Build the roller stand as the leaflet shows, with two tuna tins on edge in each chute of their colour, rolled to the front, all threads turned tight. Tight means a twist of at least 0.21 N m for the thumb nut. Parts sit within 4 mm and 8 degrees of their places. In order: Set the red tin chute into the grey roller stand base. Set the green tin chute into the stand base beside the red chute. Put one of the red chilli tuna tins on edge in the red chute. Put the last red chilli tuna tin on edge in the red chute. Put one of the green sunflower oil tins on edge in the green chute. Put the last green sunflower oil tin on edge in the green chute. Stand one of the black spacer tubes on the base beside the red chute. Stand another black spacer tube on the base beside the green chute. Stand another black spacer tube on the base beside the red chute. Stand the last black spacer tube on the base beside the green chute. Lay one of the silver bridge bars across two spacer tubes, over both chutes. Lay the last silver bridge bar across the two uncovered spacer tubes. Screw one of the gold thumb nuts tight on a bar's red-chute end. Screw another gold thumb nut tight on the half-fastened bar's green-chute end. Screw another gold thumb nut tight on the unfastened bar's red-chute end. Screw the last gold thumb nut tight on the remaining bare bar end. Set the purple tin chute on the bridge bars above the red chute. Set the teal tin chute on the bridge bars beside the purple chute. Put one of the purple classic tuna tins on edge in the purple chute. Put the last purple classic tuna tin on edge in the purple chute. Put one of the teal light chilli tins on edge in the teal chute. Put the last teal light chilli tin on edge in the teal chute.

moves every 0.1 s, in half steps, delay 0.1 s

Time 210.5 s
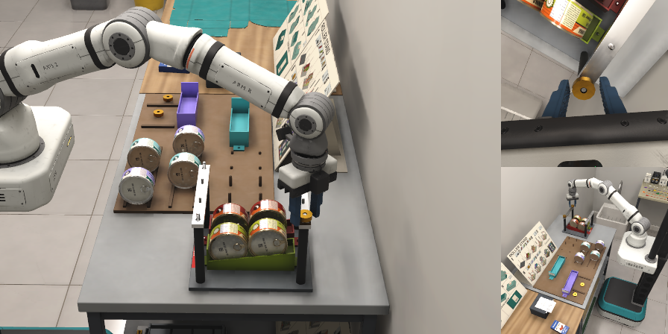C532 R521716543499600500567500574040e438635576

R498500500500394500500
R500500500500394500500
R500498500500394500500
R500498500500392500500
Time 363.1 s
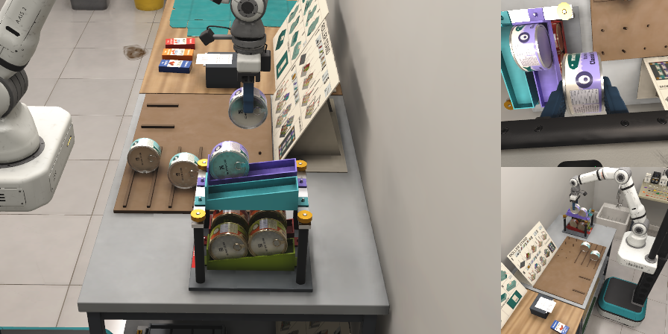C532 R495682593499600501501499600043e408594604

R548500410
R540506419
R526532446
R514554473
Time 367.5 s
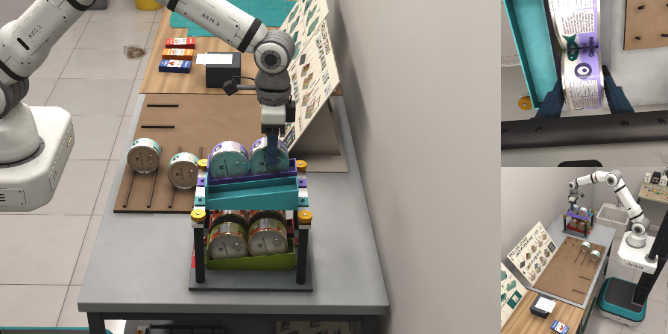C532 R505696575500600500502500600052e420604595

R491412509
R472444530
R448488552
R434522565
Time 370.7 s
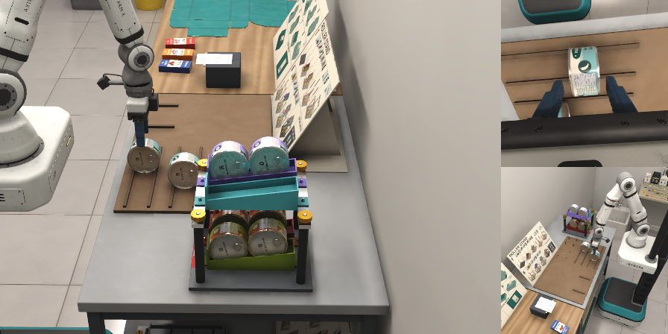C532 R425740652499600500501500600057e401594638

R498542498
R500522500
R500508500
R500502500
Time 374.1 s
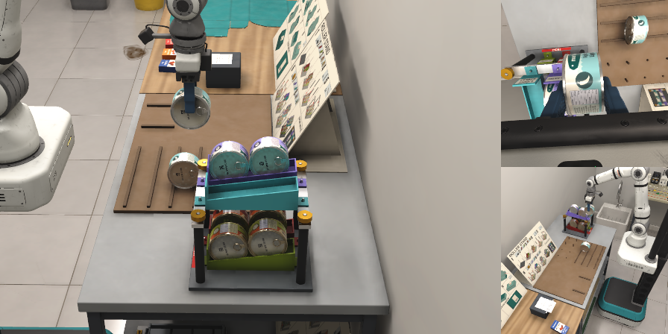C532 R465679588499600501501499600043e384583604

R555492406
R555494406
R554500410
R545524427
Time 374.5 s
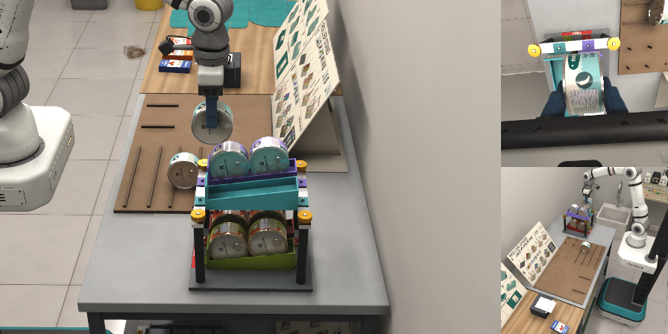C532 R477677568499600501501499600043e397589595

R532550446
R516568471
R505572492
R500556502
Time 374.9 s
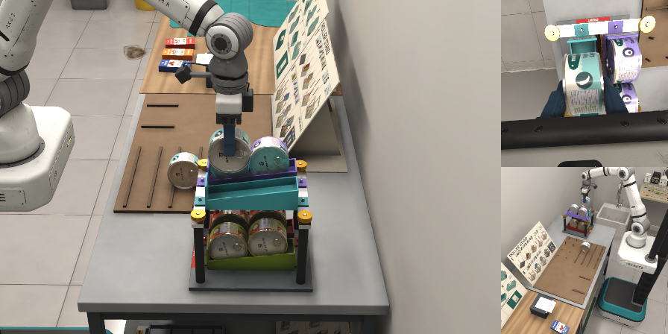C532 R483689558499600501501499600043e405595590

R498534504
R498516502
R498506500
R500502500
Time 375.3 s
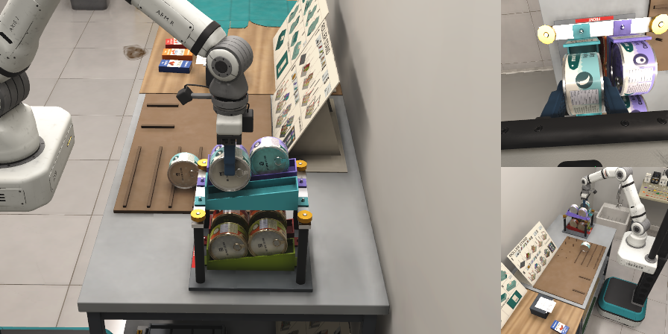C532 R483696558499600501501499600043e407596589

hold
hold
hold
R498500500
R498506502
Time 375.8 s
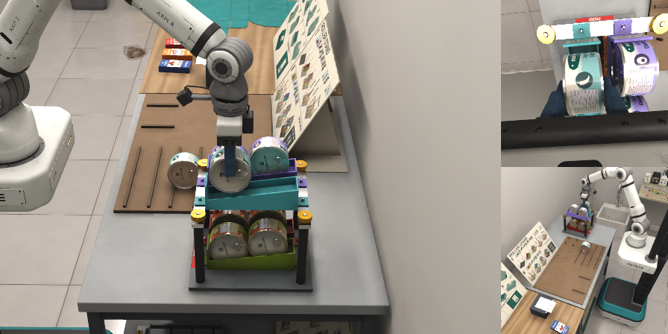C532 R483696558499600501501499600043e407596589

R500510502500502498500
R500510500
R498508500500500500500
R498508500
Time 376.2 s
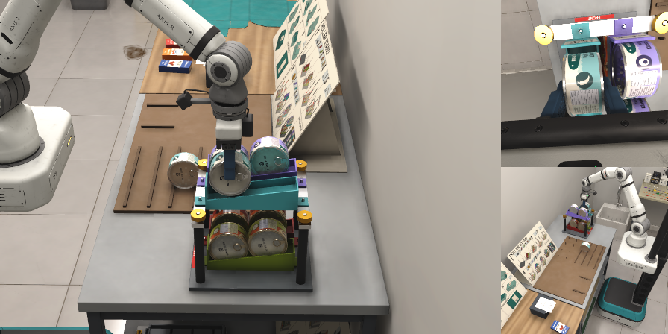C532 R483699558500600501501499600043e408596589

R500510500
R500510500
R500510500
R500508500
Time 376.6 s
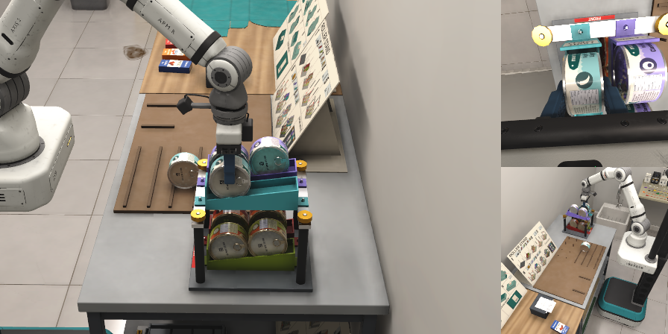C532 R483701558500600501501499600043e409597588

R500508500
R500510500
R498508500
R500498500
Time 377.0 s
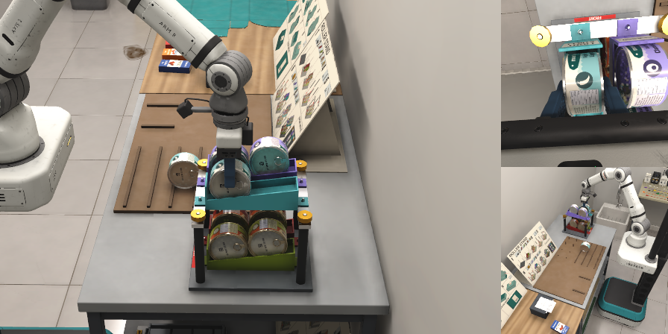C532 R483703558500600500501500600043e409597588

hold
R500498500
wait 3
R500500500500500500510
R498500500500500500509
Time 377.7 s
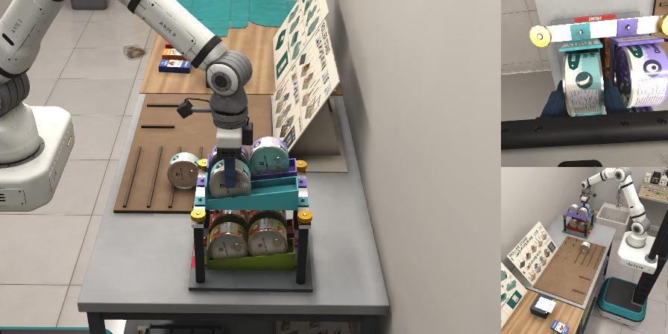C532 R483703558500600501501499600043e409598588

hold
hold
hold
hold
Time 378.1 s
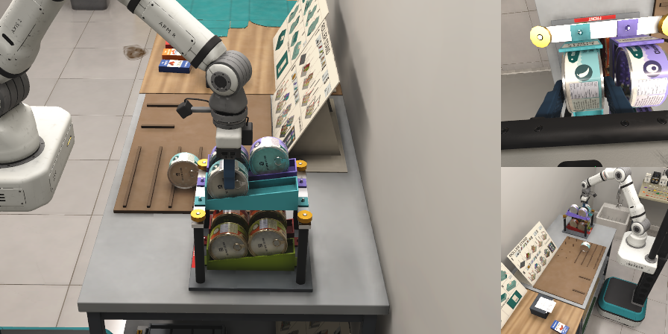C532 R483703558500600501501499600052e409597588

R500472500
R500444500
R498416504
R495410512
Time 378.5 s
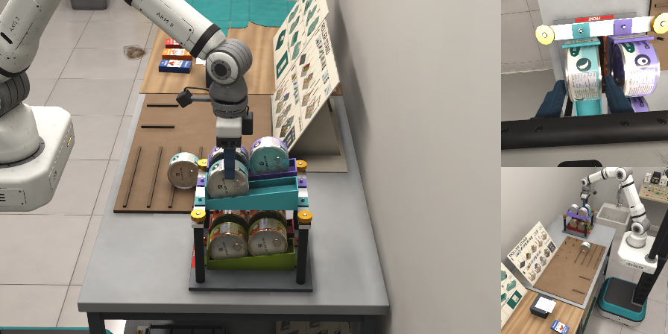C532 R483692559500600501501499600052e405595590

R485436543
R471476576
R465508595
R463524599500500500505
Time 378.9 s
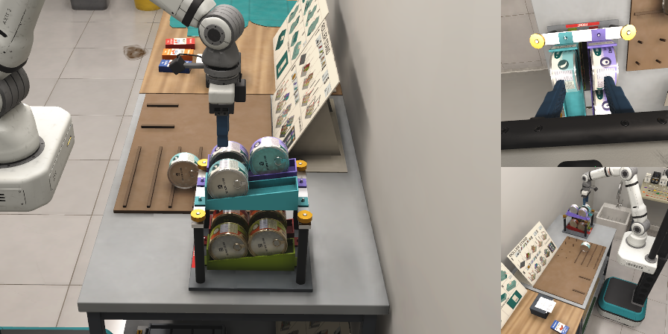C532 R477685573500600500501500600052e397589597

R463534597
R463538597
R463542595
R464546593
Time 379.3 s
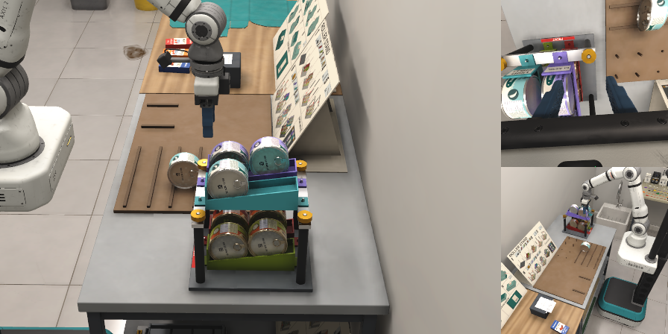C532 R469693594500600500501500600057e392585605

R464552589
R466558587
R468562584
R468564582
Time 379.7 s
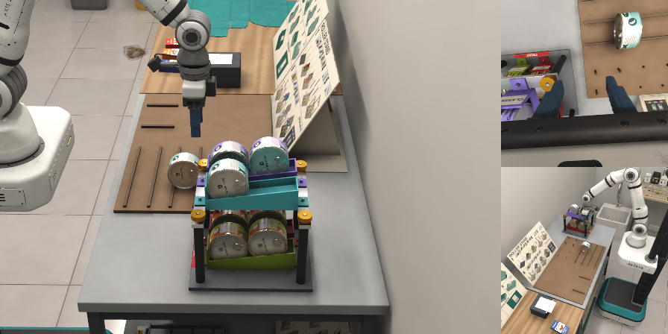C532 R462706612500600500501500600057e393586611

R468566582
R470568580
R471572574
R476572564
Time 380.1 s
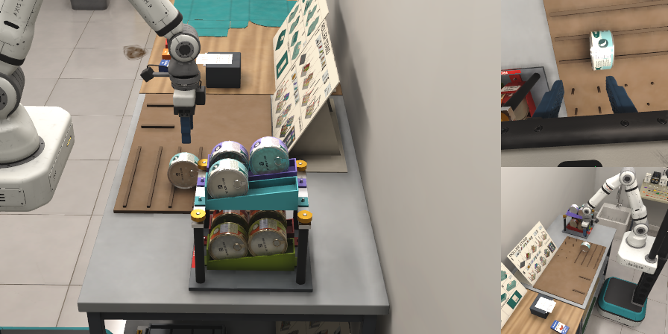C532 R455721630500600500501500600057e399589619

R485564539
R493550517
R498526502
hold
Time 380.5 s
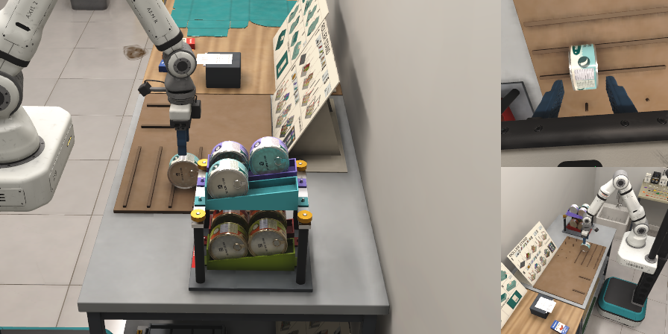C532 R453732635500600500501500600057e407594624

hold
hold
R500500500
R500514500
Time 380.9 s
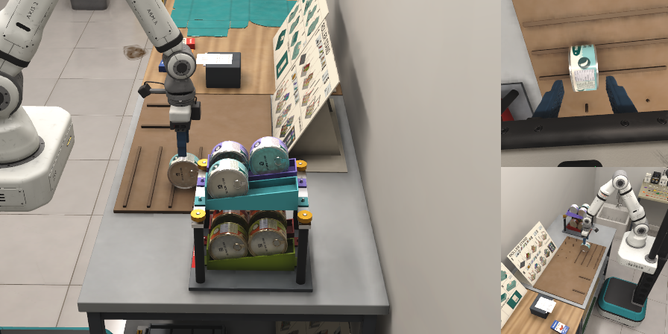C532 R453732635500600500501500600057e407594623

R500536500500498500500
R500554500
R500558500
R498548500
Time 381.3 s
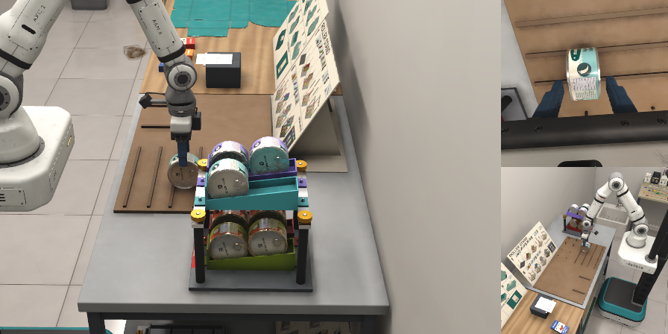C532 R453742635500600500500500600057e415599625

R498532500
R500516500
hold
hold
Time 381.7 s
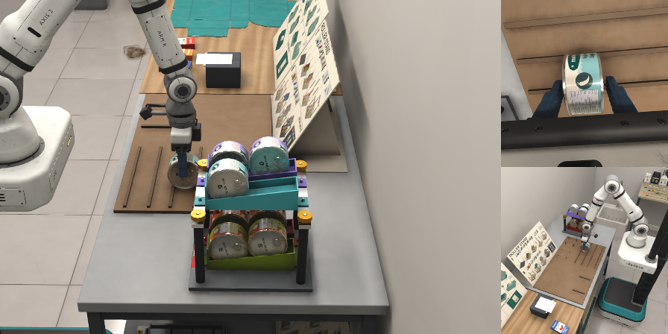C532 R453746635500600500500500600057e418602626

R500500500500500500479
R500500500
hold
hold
hold
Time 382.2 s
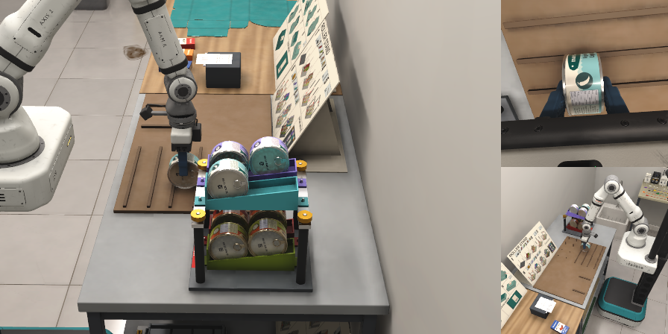C532 R453747635500600500500500600043e418602626

hold
hold
R500498500500500500504
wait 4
R500474500
R500444500
R498416500
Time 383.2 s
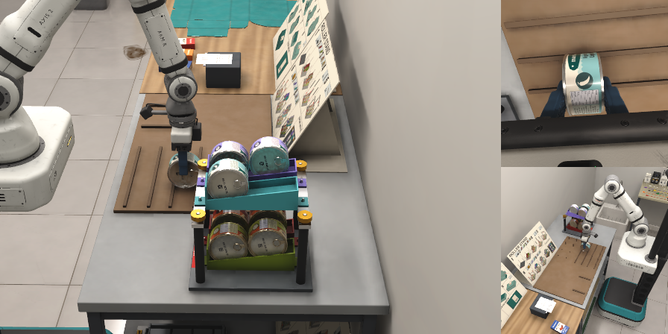C532 R453743635500600500500500600043e414599625

R498398500
R500390500
R500390498
R500390498
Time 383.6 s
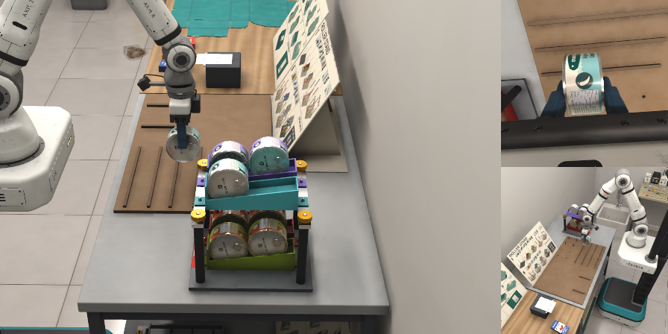C532 R452721635500600500500500600043e396588621

R504392496
R516400477
R531414456
R544432435
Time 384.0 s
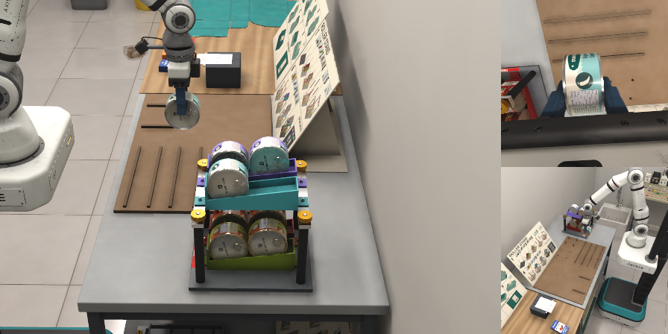C532 R455699631500600500500500600043e384582616

R551446422
R552452418
R554454416
R554456416
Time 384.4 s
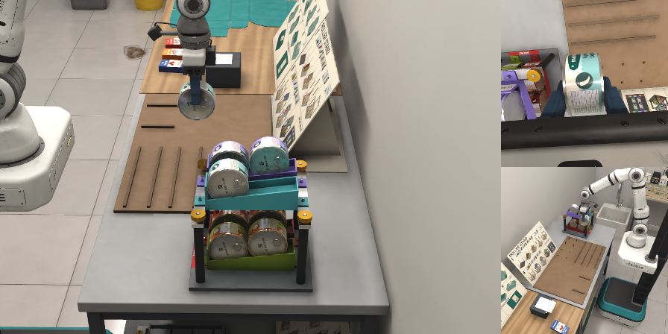C532 R466687615499600501500499600043e386583611

R554460416
R556466414
R558470412
R558476412
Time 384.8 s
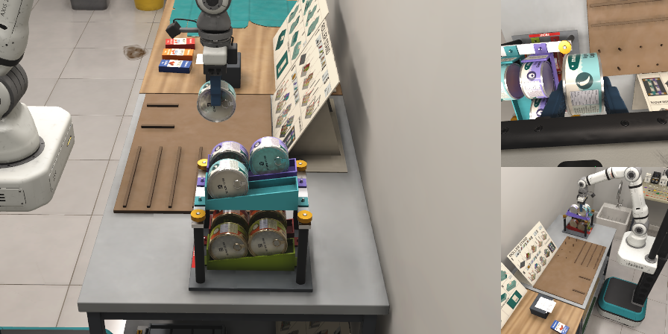C532 R478678597499600501500499600043e394586605

R558482412
R558486410
R558490408
R558494410500502500500
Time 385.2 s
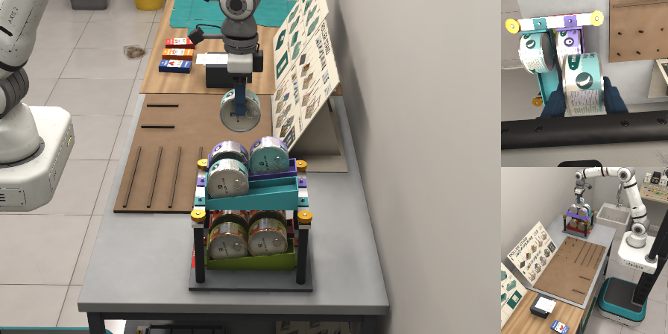C532 R491675577499600501500499600043e406594597

R556500414
R547524429
R534552447
R518570473498500498500
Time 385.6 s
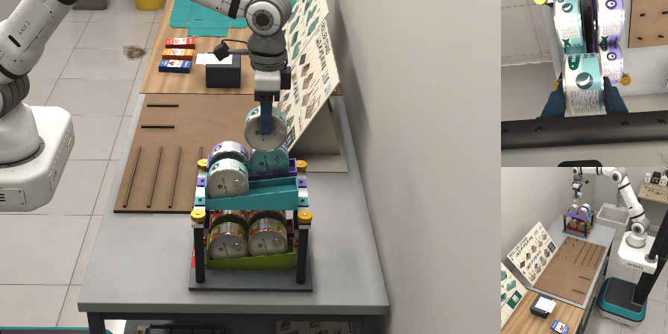C532 R502678560499600501501499600043e418604588

R503572492
R498554502
R498532502
R498516500
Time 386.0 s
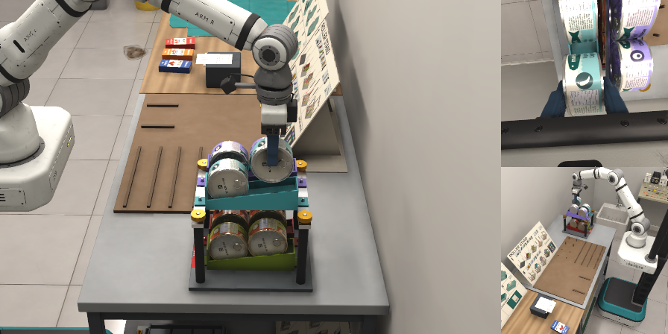C532 R504692558500600500501500600043e421607587

R498506500
hold
R500500500
hold
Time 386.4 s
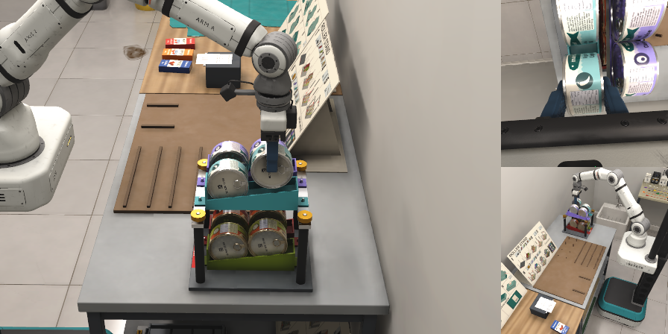C532 R504693558500600500501500600043e421607587

hold
hold
R498502502
R498506502
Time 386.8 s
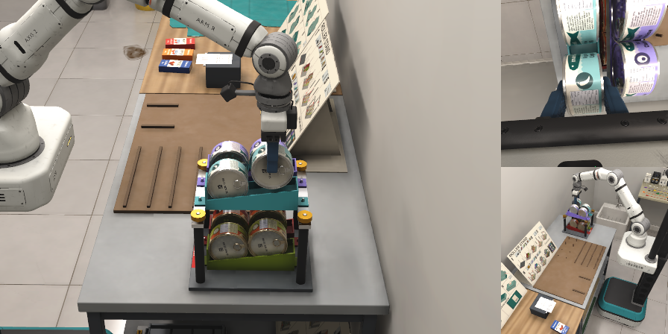C532 R504694558500600500501500600043e421607587

R498508502
R500510500
R500510500
R500508500
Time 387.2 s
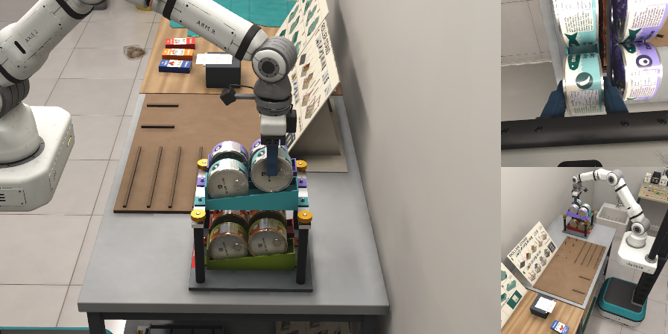C532 R504696558500600500501500600043e422608587

R498508500
R498510500
R500510500
R500508500
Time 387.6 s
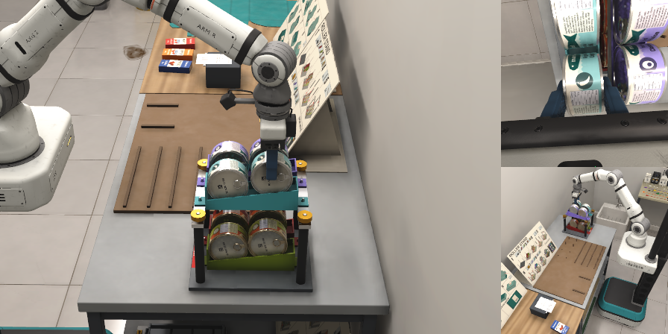C532 R504699558500600500501500600043e422608587

R498508500
R498508500
R500506500
R500498500
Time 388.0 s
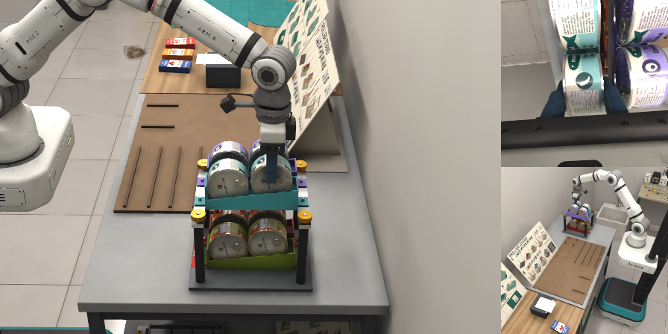C532 R504700558500600501501499600043e422609586

hold
hold
hold
hold
hold
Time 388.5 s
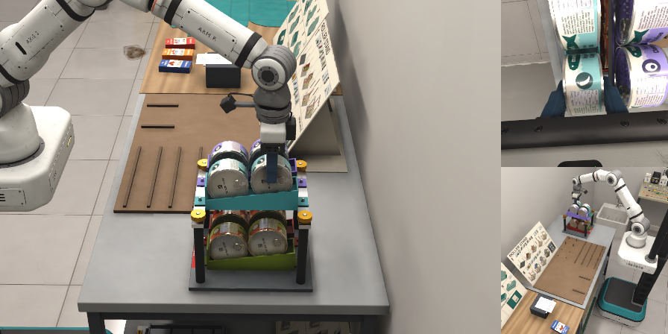C532 R504700558500600500501500600043e422609587

R500498500500500500510
R500500500500500500509
hold
hold
hold
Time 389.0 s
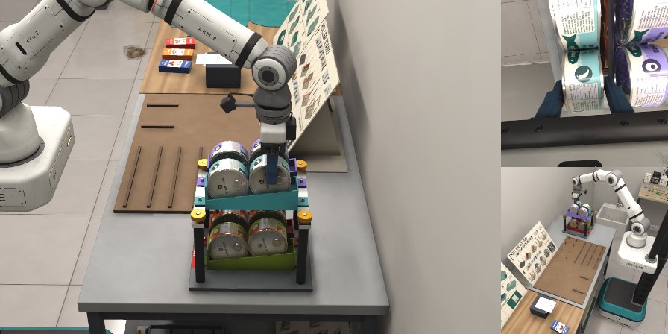C532 R504700558500600500501500600052e422609587

hold
R498476500
R498450500
R492426499
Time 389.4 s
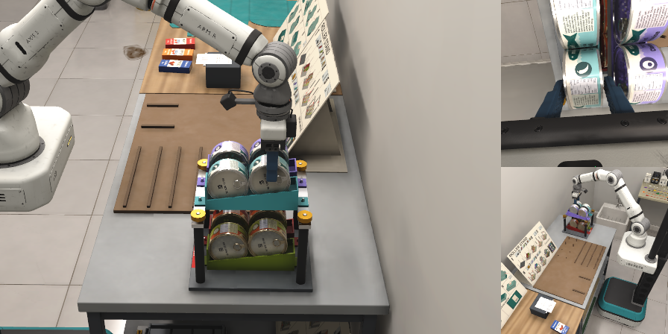C532 R504695558500600500501500600052e421607587

R483414493500502500500
R457426485500508500500
R428446479500512500500
R410462476500514500500
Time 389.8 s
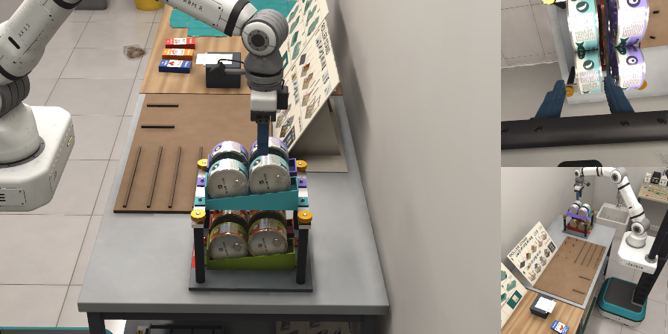C532 R495680555500600500506500600052e411599588

R406472473500514500500
R406484473500516500500
R404492473500516502500
R404500473500516502500
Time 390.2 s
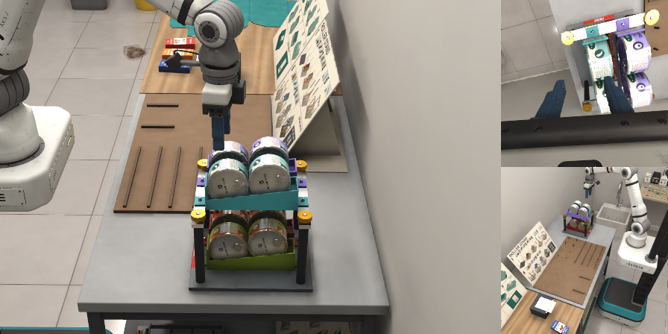C532 R471676548500600500519500598052e396589589

R404508471500516500500
R406518471500514500500
R406526473500514502500
R410530474500514502500
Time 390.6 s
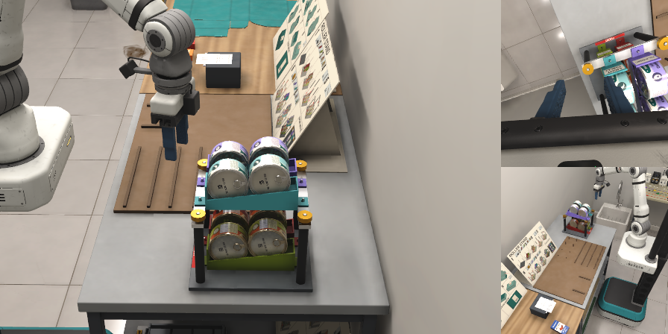C532 R453680543500600501529499596052e383584591

R418528476500514500500
R434522481500510500500
R455514487498508502500
R479506493
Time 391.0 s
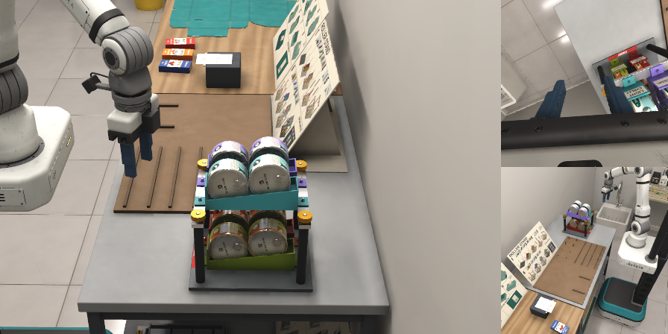C532 R439684539500600500537500593052e377582591

R494502498
hold
hold
hold
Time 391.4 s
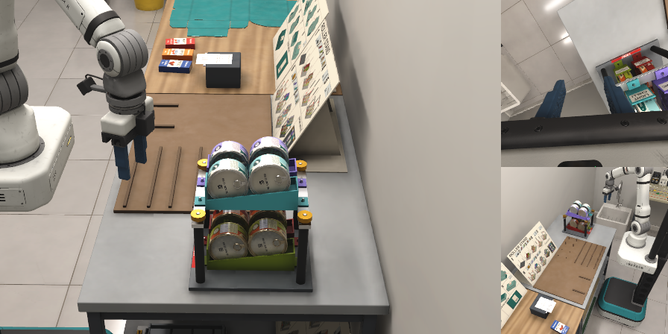C532 R438685538500600500537500593052e377582591

hold
hold
hold
hold
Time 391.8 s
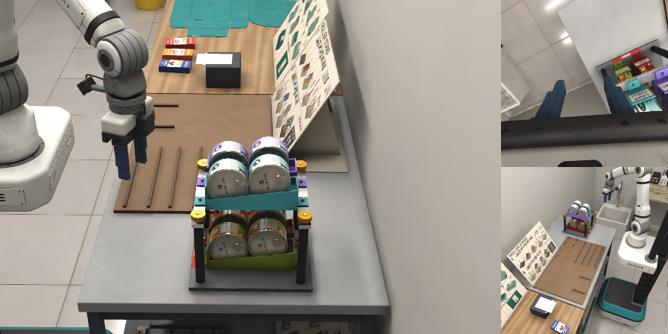C532 R438685538500600500537500593052e377582591

hold
hold
hold
hold
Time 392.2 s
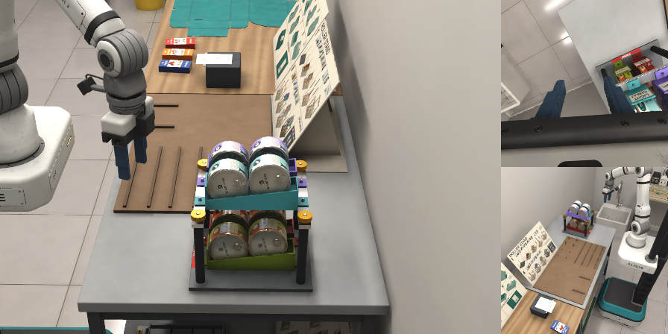C532 R438685538500600500537500593052e377582591

done
